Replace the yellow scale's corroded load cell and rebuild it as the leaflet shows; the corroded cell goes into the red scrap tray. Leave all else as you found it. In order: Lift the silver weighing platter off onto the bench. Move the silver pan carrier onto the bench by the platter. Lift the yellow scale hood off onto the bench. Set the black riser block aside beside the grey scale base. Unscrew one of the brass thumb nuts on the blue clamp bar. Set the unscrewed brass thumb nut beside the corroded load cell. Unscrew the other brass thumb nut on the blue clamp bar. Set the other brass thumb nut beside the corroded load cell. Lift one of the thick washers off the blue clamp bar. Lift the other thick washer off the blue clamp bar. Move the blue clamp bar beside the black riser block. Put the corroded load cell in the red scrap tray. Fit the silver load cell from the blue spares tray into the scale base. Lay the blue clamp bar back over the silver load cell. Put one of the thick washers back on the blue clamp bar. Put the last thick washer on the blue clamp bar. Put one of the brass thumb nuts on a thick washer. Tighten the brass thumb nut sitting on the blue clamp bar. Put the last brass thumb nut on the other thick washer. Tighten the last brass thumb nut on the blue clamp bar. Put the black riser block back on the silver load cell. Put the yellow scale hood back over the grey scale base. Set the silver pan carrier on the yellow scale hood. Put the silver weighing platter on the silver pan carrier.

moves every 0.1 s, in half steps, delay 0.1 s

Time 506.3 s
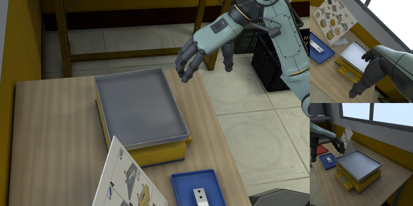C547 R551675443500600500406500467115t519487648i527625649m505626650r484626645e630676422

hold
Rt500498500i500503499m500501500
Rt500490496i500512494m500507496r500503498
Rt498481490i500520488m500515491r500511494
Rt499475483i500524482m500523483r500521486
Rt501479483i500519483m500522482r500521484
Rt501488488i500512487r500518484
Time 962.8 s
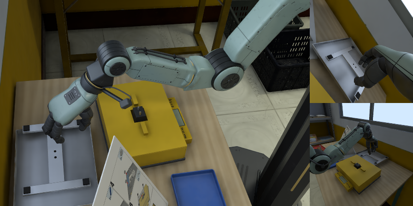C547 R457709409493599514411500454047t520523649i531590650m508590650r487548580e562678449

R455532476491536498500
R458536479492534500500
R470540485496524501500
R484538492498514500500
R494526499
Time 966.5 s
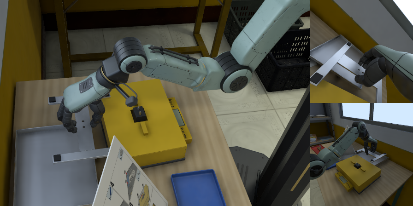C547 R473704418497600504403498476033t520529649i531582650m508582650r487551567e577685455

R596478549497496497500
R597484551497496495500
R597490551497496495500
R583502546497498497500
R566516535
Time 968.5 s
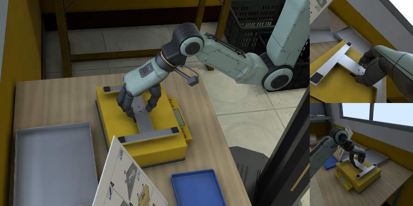C547 R506710435499600502404499471033t520530649i531582650m508582650r487551567e609692467

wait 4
R500502500t502520495i499491498m499490497
Rt500499500i500499500m500499500
Ri500501500m500501500
hold
Rt500500499i500501500m500501500
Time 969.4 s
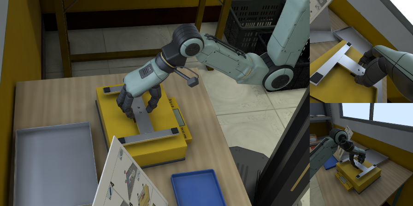C547 R506710435499600502404499471038t520527649i531584650m508584650r487551567e608692467

Ri500501500m500501500
Rt500496500i500505500m500505500r500500501
Rt500495500i500506500m500505499r500498506
Rt500497500i500504500m500503499
Ri499500500r500499506
R500492500t500501500i500498500m500499500r500499507
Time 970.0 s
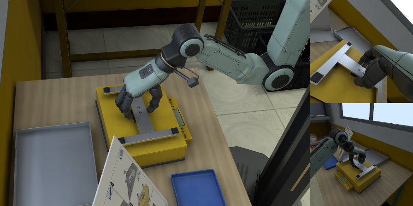C547 R506710435499600502404499471047t520523648i531590650m508589649r487549573e609692467

R500480500r500499506
R500474500
R500476500r500500502
R500484500
Rt500501500
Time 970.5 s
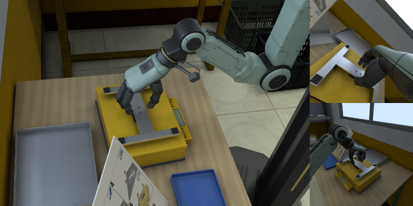C547 R506705435499600502404499471045t520524648i531588650m508588650r487548580e606692466

R500498500
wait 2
Rt500498501i500504500
Rt499482502i500522498m500512500r500500507
Rt499459497i499544491m499533496r498511532
Rt499444484i497551484m498551487r496555554
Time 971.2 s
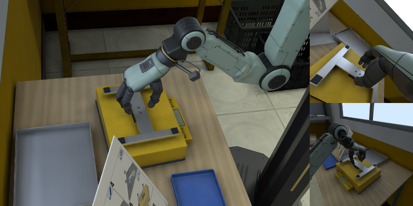C547 R506705435499600502404499471065t519514650i531602649m508595650r487548584e606692466

Rt501453479i496541481m497552479r494598537
Rt500471480i497526484r499587512
Rt501489489m499517489r501555488
Rt500496495r502521489
Rt500498498
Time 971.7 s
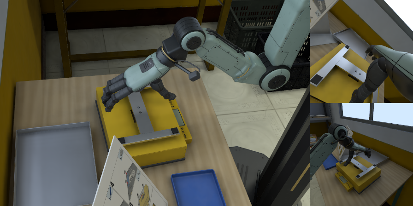C547 R506705435499600502404499471115t519457627i527655627m505654628r483651626e606692466

Rm500501499
hold
hold
hold
R477500483t500504503i500495504m500496504r500497503
R454500464500498498500t500506504i500494506m500495505r500495505
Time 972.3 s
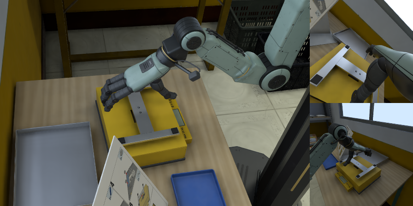C547 R504705434499600502404499471115t519457626i527654627m505655628r483656623e604692465

R434502450498496499500i500494505m500495505
R422504441496496499500t500504504i500495505m500495505r500495505
R419506437496496499500t500503505m500496504r500495504
R417506438496496501500t500503504i501500500m500499500
R415510438496496501500t500505503i500496502m500497501
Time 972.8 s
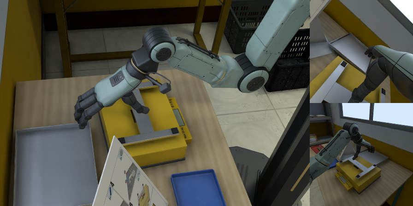C547 R483706418501600499405501468115t519464634i527647634m505648635r484648630e582687458

R414514441494494501500t500499500i500499501m500499501
R413518447494496501500t500501501i500499501m500500501
R414522451494496501500t500506504i500496502m500498501
R422526451496496501500t500499500i500501499m499500500
R432532450496496501500t500498499m499500500
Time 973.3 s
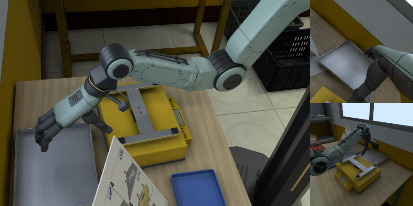C547 R460712402503600496407502463115t519469637i527643636m505646636r484647631e562678449

R446538447m500501500
R461544448497498503500i500501500
R477544464
R490538484
R497524497
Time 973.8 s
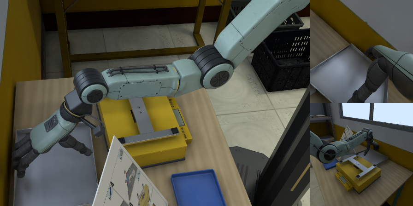C547 R450723391504600494408501461115t519465635i527647635m505647636r484647631e553671444

R500510500
hold
hold
hold
R502518501
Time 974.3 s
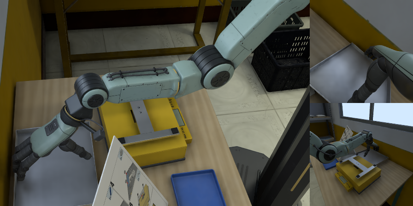C547 R450724391503600494408500462115t519465635i527647635m505647636r484647631e554671444

R504536501498502500500
R502536500
R500524500t500498498i500501498m500501498r500502499
R500514500t500496494i500505495m500505495r500505496
R500508500t500493492i500508492m500508492r500508492
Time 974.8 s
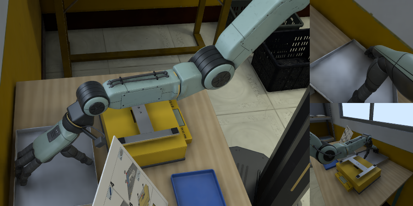C547 R450732391503600493407500462115t519463633i527648633m505648633r483649629e555672444

R500506500t500493493i500507493m500507493r500507493
Rt501493493r500506495
R502506500t501492493m500504498r500507495
R500508500t501491492m500504498r500508494
Rt501490492r500509494
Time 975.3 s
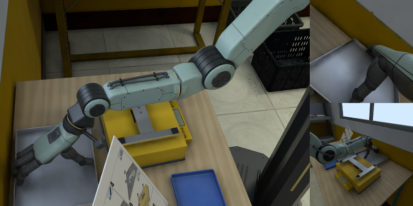C547 R450732391502600493407499463115t518462629i527655626m505653628r484651626e554672444

Rt502489491m500505498r500511493
Rt502488490r500512492
Rt502487489m499506497r499513492
Rt503486488m499507497r499514491
Rt503485487r499515490
R502506501t503484486m499508496r499516489
R502496501t504483485m498508496r499516488
R500482502t504482484m498508496r498517487
R499456506t504480483m498508496r498518487
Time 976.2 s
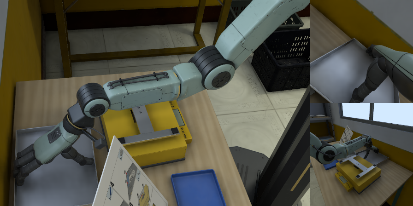C547 R451732391503600493407500463115t518462630i527655626m506654628r485652625e555672444

R499430513t505479481m498509496r498518486
R508420525500498500500t505478480r498519485
R517418535t506477478m498509495
R528420547502498500500t507476476r498520484
R539424559502498500500t507475475r498521483
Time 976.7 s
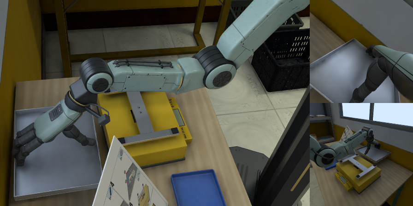C547 R454712399502600493408499462115t518463631i527655626m506654628r484652625e558675448

R553434565t507474473r497521482
R564444569501496498500t507473472m497510494r497522481
R572454569501494498500t508473471r497523481
R578462566t509473471r497523480
R584472560501496498500t510472470m497511494r497524479
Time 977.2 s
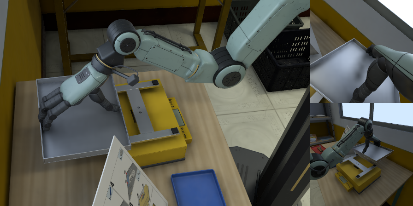C547 R472698417501600493409498459115t516463631i527655626m505654628r484652625e570683457

R591480552t511472469m497511493r497525478
R597488542501496498500t511472468r497525477
R601494533m497512493r497526477
R597504526t512472467r497527476
R587512520503496495500t513472467m497512493r497527475
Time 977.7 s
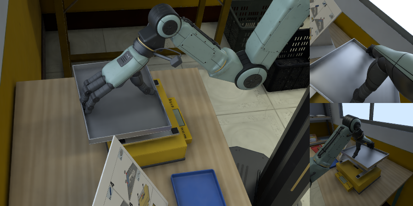C547 R498696428501600493410498457115t516462630i527655626m505654628r484652625e591690464

R565520513t514471466m497513492r497528474
R541526507501498498500t515471466r497528473
R521528503r497529472
R506528501t515471466
R500518500m497514492r497529471
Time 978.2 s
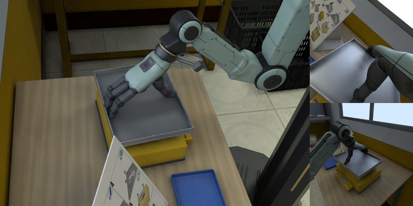C547 R509704430503600493411500455115t516462630i527655626m505654628r484652625e604692466

Rm497514491
hold
hold
Rm496514491
hold
hold
Rm496514491
Rm496515491
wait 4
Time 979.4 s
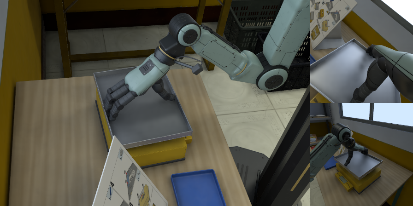C547 R509704430503600493411500455115t515463631i527655626m505655627r484653624e604692466

hold
Rt515470466
hold
hold
Rm496515490
hold
hold
hold
Rm496515490
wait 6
Rm495516490
Rr496528473
hold
hold
Rr497528473
hold
Rm497516491r498528473
hold
hold
Rm497515490
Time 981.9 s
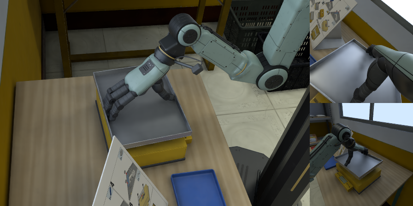C547 R509704430503600493411500455115t515464631i527655626m505656627r484654624e604692466

Rr498528473
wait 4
Rt515469466
hold
hold
Rm497514490
hold
hold
R500498500500502502500
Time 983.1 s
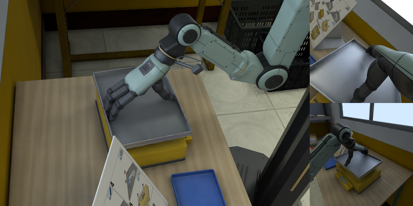C547 R509704430503600493411500455115t515464631i527655626m505656627r484654624e604692466

R500500500500504502500
R501504498502504500500
R502508500m496514491
R500510500
R500510500
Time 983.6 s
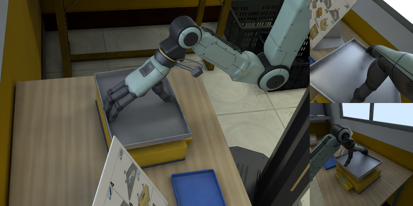C547 R509707430503600494410500457115t515464631i527655626m505656627r484654624e606692466

R500510500
R500510502
R500506502
hold
hold
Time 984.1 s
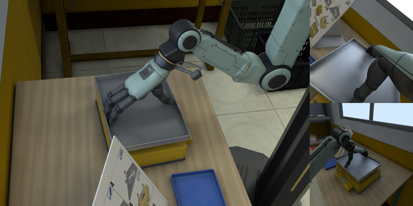C547 R509709430503600494410500457115t515464631i527655626m505656626r484654624e606692467

Rm496513492
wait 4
Rt508490493i500497503m499501501r499509495
R502502500t506496499i500495505m499496505r500500502
R502500500t505498500r500498503
R502496500t502499500i500496504m500495505r500497503
R502474500t502510506i500495503m501496501
R502452501t501521511i500489505m501493501
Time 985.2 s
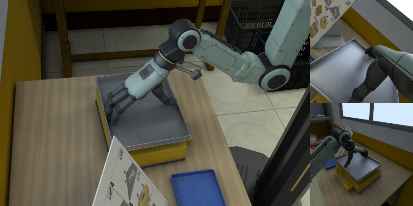C547 R509706430503600494410500457115t519465633i527648632m505650632r484650628e605692466

R507448502t500498499i500501500m500499501
R518454506i500504499
R540450511t500487492
R558446517
R558458517
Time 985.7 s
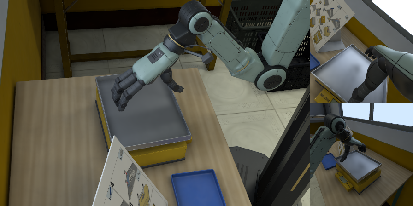C547 R517691432502600494409499458115t519463632i527649633m505649633r484650628e604692466

R545474514
R524490506500500498500
R506500501
R500504500
hold
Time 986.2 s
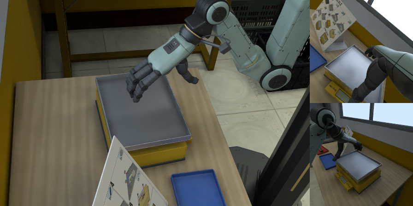C547 R523688434502600494409499458115t519463631i527649633m505649633r484650628e607692467

hold
hold
hold
hold
hold
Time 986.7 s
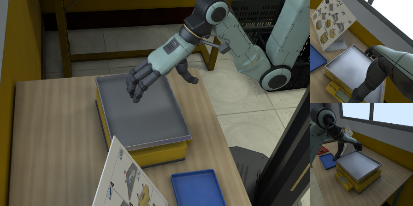C547 R523688434503600494409500458115t519463631i527649633m505649633r484650628e607692467

hold
hold
